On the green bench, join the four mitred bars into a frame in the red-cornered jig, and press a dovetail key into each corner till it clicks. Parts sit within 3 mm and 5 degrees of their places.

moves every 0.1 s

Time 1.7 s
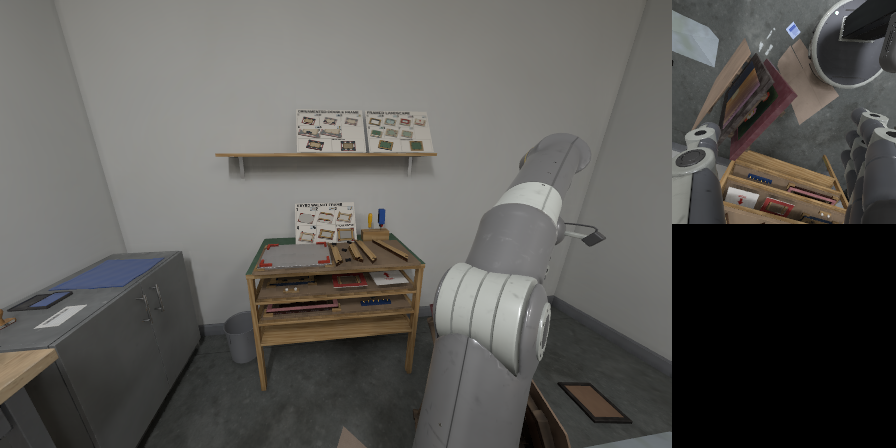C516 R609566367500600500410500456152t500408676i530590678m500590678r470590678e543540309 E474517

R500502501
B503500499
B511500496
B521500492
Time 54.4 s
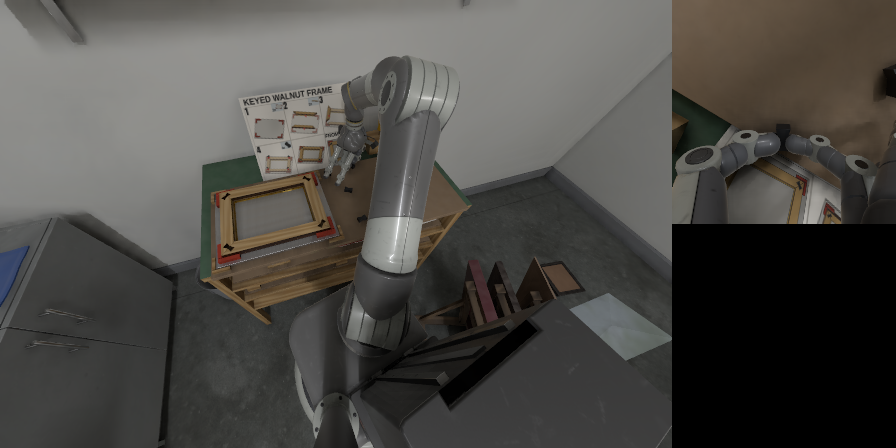C555 R517654432500600500436500423005t500483658i530625657m500512660r470624658e533543341 E471556

R500499499t500504498i500491508m500493497r500490508
R501490499i500492506r500491507
R500478499i500492506r500492506
R497466497500499500500i500492506r500492505
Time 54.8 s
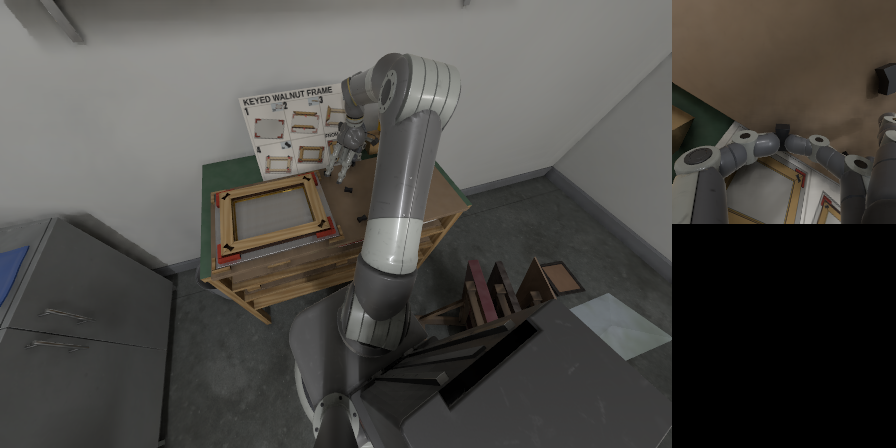C555 R517651432500600500436500423005t500483658i530615665m500511660r470613666e533541340 E471556

R491461493500498500500i500492505r500495503
R475471483500496500500
R458484474500495499500r500495503
R448494468500494499500i500495503r500494503
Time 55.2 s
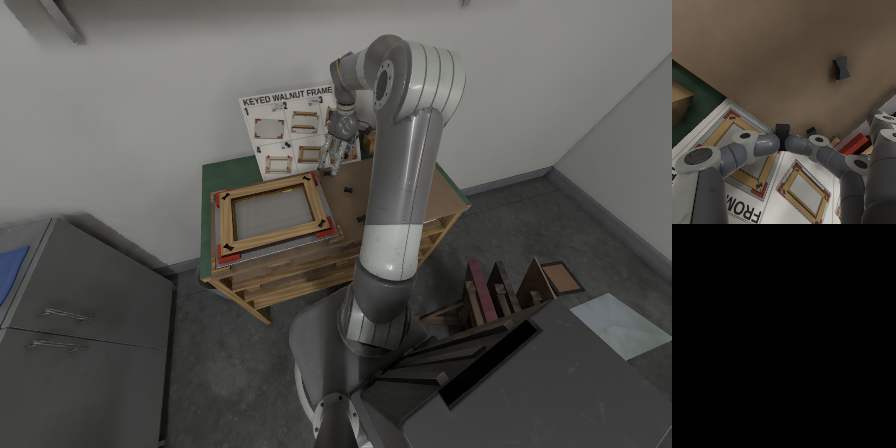C555 R506637426500600500440500420005t500483658i530605671m500511660r470606671e528535332 E471556

R445498466500493500500i500494503
R448501467499493500500r500496502
R450504469499493500500r500495502
R458509474500494501500i500496501
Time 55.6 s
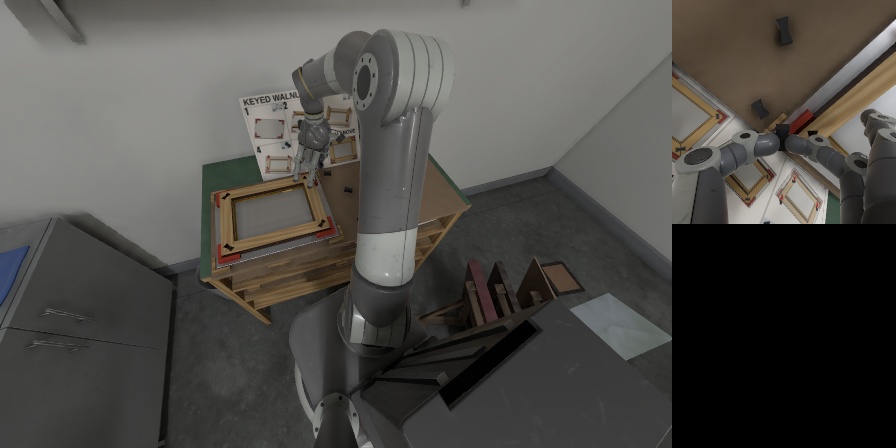C555 R483637412501600500449501414005t500483658i530599674m500511660r470599674e521530326 E471556

R468513479500495501500
R483517488i500496502r500497501
R494518496
R500510499
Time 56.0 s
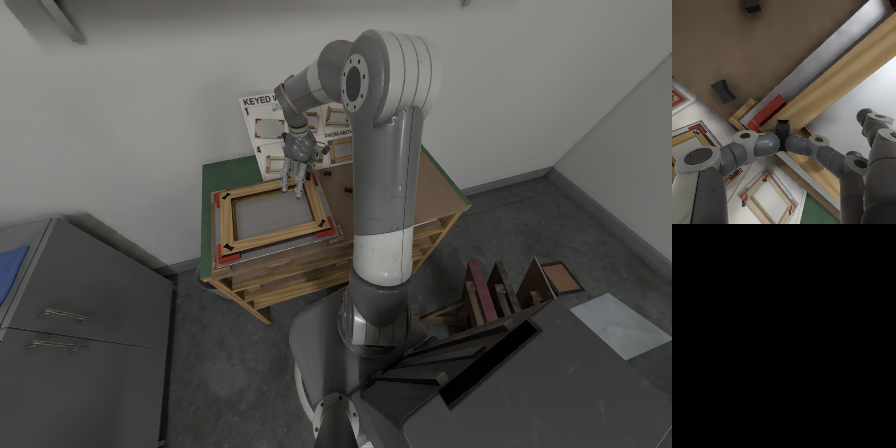C555 R473644407501600500453500412005t500483658i530595676m500511660r470595676e518531327 E471556

R501503499
hold
hold
R501501498
R501502498
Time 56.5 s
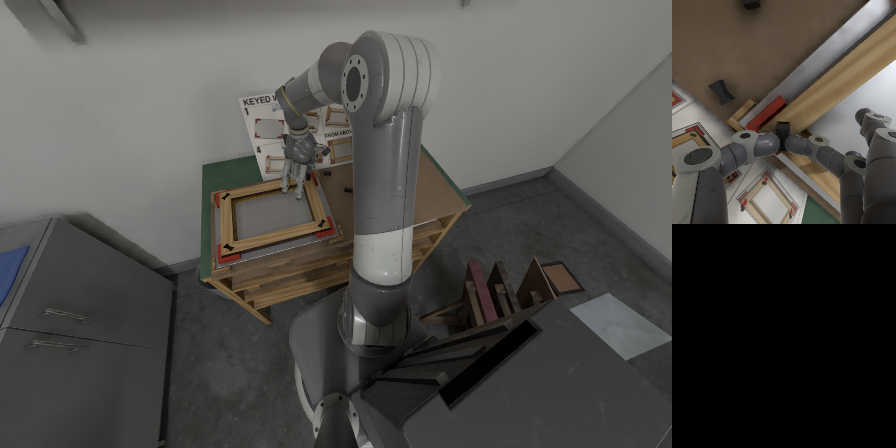C555 R473644407500600500453500412005t500483658i530594677m500511660r470594676e518531327 E471556

R501504499
R501505499
R501505499
R501505499
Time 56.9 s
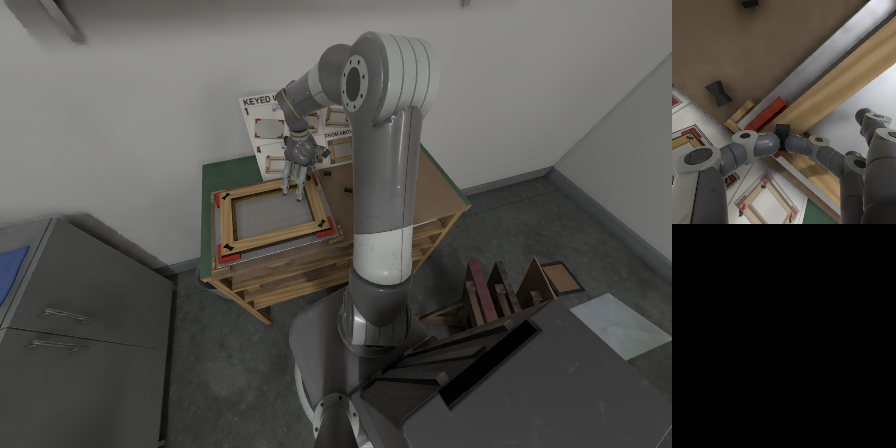C555 R473646407500600500453500412005t500483658i530594677m500511660r470594676e518531328 E471556

hold
hold
hold
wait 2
Rt500502499m500497498
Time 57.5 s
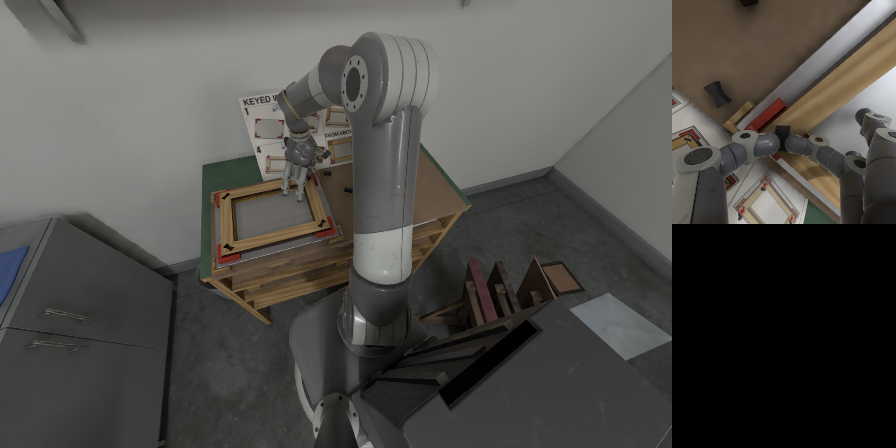C555 R473647407500600500453500412005t500483658i530594677m500511660r470594676e518532328 E471556

Rt500499500m500499500
Rt500498500m500502500
Rt500497500m500503500
Rt500493500i500509496m500509500r500509496
